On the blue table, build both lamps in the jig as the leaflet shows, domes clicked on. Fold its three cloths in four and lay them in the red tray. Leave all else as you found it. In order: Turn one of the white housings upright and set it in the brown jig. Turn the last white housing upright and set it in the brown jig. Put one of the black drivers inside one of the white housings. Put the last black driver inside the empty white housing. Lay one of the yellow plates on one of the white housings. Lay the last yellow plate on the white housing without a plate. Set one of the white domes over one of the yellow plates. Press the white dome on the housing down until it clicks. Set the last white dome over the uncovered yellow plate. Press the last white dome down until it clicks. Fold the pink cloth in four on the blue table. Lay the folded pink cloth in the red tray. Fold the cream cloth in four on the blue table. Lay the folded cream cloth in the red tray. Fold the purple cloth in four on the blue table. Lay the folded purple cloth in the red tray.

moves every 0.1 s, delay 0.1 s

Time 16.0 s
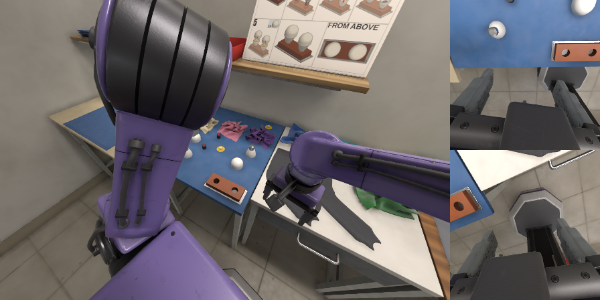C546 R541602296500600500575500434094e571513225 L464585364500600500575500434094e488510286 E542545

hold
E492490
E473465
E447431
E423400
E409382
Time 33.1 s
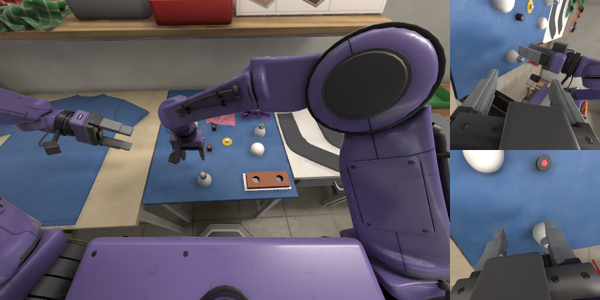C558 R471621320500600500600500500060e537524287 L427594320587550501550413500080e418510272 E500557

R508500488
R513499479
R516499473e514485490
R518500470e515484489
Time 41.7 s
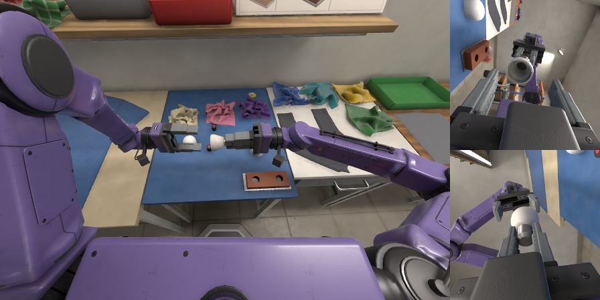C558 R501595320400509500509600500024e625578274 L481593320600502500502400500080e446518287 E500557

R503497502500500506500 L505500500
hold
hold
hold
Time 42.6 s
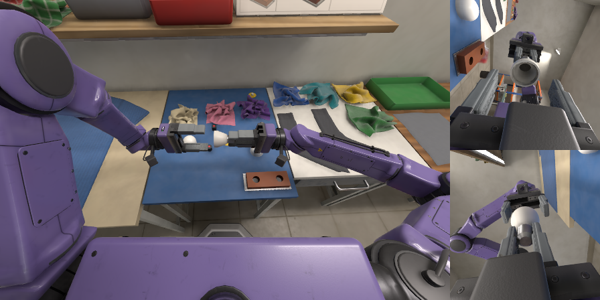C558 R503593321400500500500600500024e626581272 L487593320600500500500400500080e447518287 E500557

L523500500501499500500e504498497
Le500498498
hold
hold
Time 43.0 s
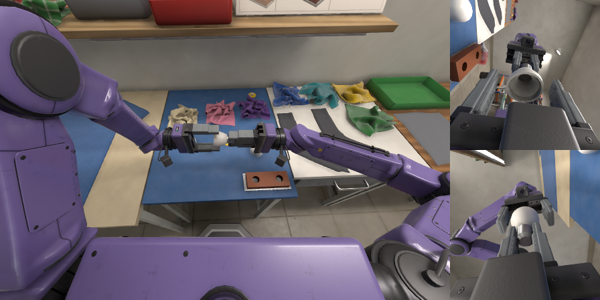C558 R503593321400500500500600500024e625581272 L496593321600500501500400500080e449517286 E500557

hold
L500500500500500500496
hold
L500500500500500500496
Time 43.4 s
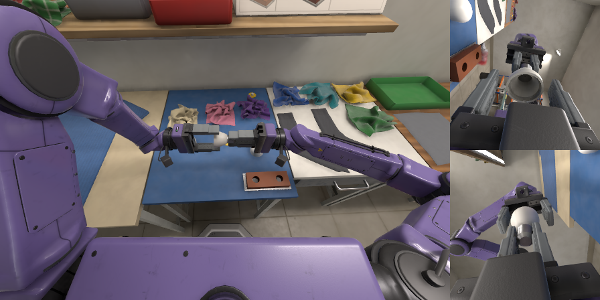C558 R503593321400500500500600500024e625581272 L496593321600500501500400500076e449517286 E500557

L500500500500500500496
L500500500500500500496
L500500500500500500496
L500500500500500500496
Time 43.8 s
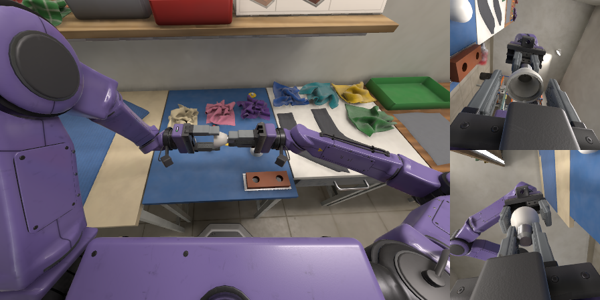C558 R503593321400500500500600500024e625581272 L496593321600500501500400500068e449517286 E500557

L500500500500500500496
L500500500500500500496
L500500500500500500496
L500500500500500500496
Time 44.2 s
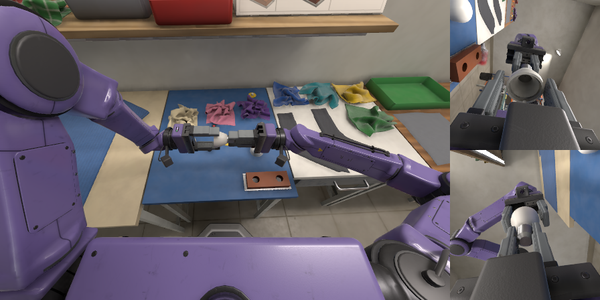C558 R503593321400500500500600500024e626581272 L496593321600500501500400500060e449517286 E500557

L500500500500500500496
L500500500500500500496
L500500500500500500496
L500500500500500500496
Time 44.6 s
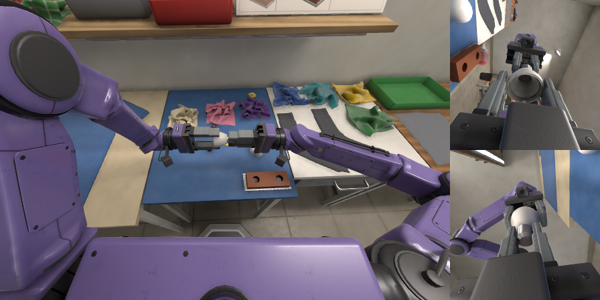C558 R503593321400500500500600500024e625581272 L496593321600500501500400500053e449517286 E500557

hold
L500500500500500501496
hold
hold
hold
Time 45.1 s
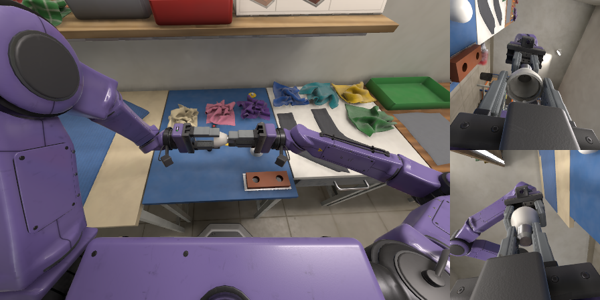C558 R503593321400500500500600500024e625581272 L496593321600500501500400500052e449517286 E500557

R499499499500500500536
hold
L500500500500500500500
R500500500
hold
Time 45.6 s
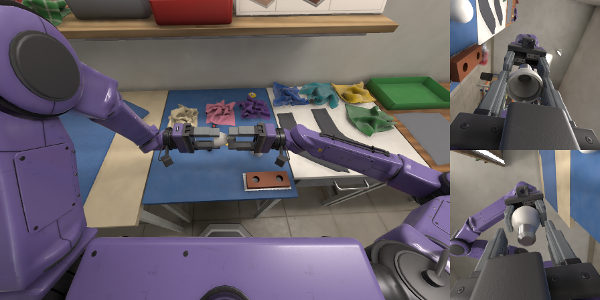C558 R503593320400500500500600500060e626581272 L496593321600501501501400500052e449517285 E500557

hold
R507501502
R514501505
R525501510500500499500
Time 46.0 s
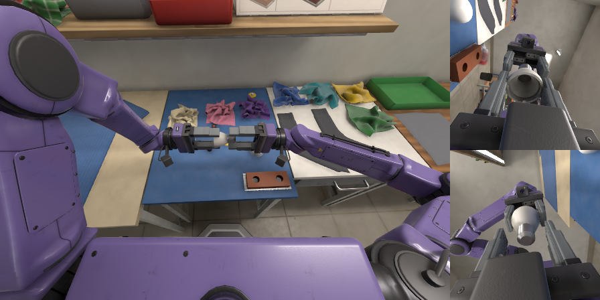C558 R504593321400500500500600500060e626581272 L496593321600500501500400500052e449517285 E500557

R531501513500499498500
R533504517501499495500
R531507520500500491500
R523511522500500486500
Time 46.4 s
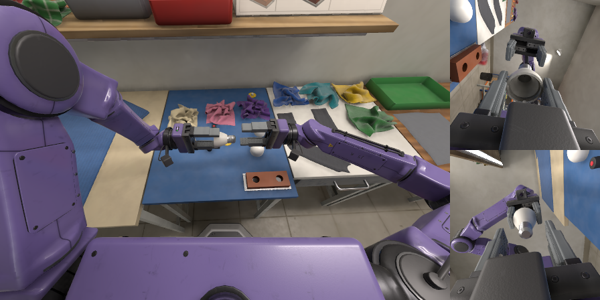C558 R515594327400505499505600500060e628578268 L496593321600500501500400500052e449517286 E500557

R517513522500500482500
R513514522500500480500e496491510
R513515522500500480500
R513515522500500480500
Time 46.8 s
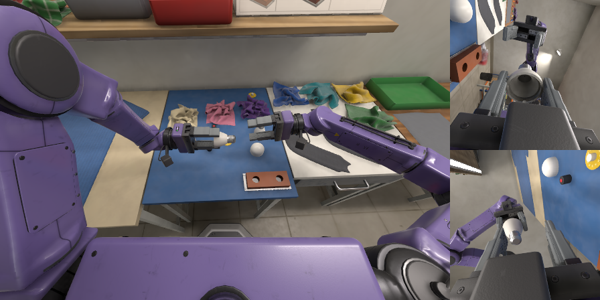C558 R521599334404527499527596500060e627575270 L496593321600500501500400500052e449517286 E500557

R513515522500500480500
R513514523501500479500
R513514523500500479500
R514514523501500479500
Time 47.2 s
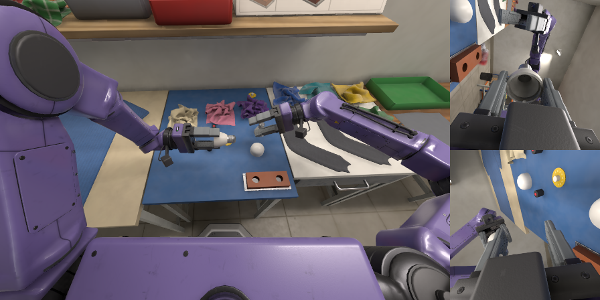C558 R526604342413550499550587501060e624570276 L496593321600500501500400500052e449517286 E500557

R514514522500501480500
R515514522500501480500
R515514522500501480500
R515513523500500479500e483488520
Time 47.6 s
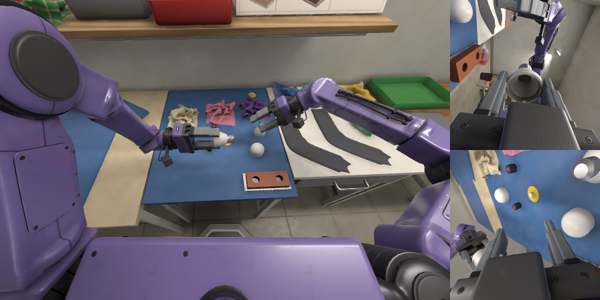C558 R531609350428569499569572500060e619565282 L496593321600500501500400500052e449517286 E500557

R515513522501500479500
R514512521501500480500
R513513519500500480500
R511511516500500480500
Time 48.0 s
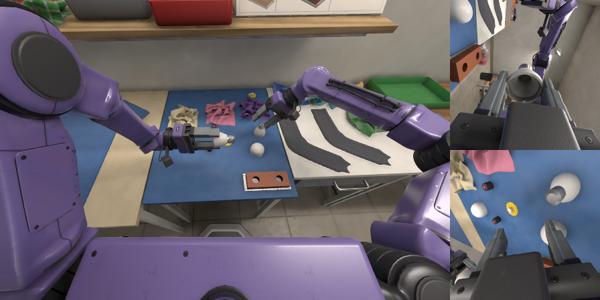C558 R536614357444583500583556501060e615562287 L496594321600500501500400500052e449517286 E500557

R508510513500500479500
R506509510501500479500
R505509508501500479500
R505509508500500480500e476491515
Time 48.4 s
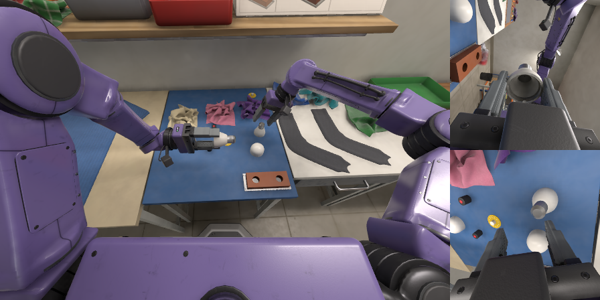C558 R539618362470595500595530501060e605556295 L496593321600500501500400500052e449517286 E500557

R505508508500500480500
R505507508500500482500
R504505507501500484500
R503504505501500487500
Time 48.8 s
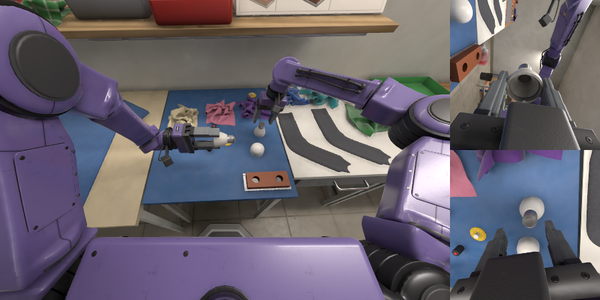C558 R540620365491600500600509501060e597552299 L496593321600500501500400500052e449517285 E500557

R502503503500500490500 L500500499
hold
hold
R500500500
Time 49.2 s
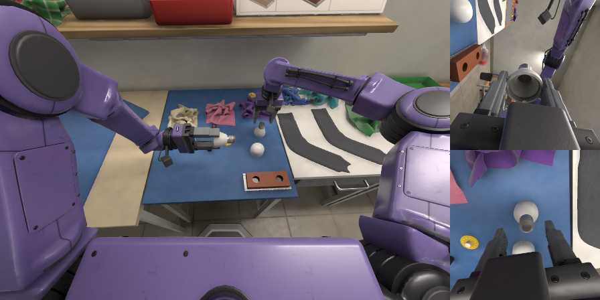C558 R541621366500600500600500501060e593551301 L496593321600500501500400500052e449517285 E500557

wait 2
R500500500
L501501499500501500500e494500501
L503503496e486500503
L505505493500502500500e475501504
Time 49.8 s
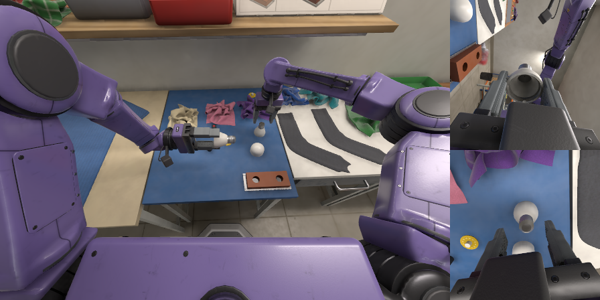C558 R541621366500600500600500501060e592551301 L496593320600500500500400500052e448517286 E500557

L507506490500503500500e465502505
L508505489500504500500e455504505
L508503488500505500500e446507504
L506501489500505500500e439512502
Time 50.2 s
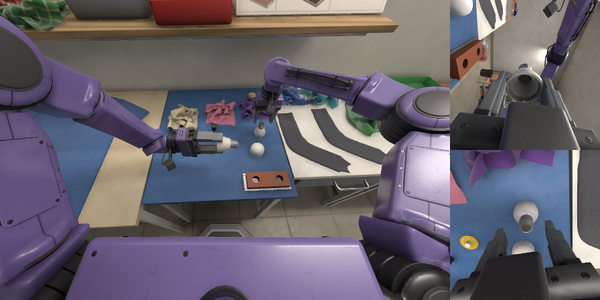C558 R541621366500600500600500501060e593551301 L499595317600500497500400500052e437518287 E500557

L505499491500505501500e435518499
L502497494e434524496
L500497498e435529494
L496496503500499500500e439533491
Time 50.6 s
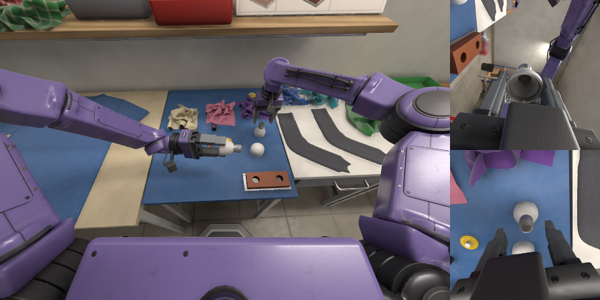C558 R541621366500600500600500501060e593551301 L501595314600500492500400500052e410526287 E500557

L494496508500497500500e445536489
L491497512500496500500e453535487
L491497514500495500500e461532487
L491497513500494500500e470525487
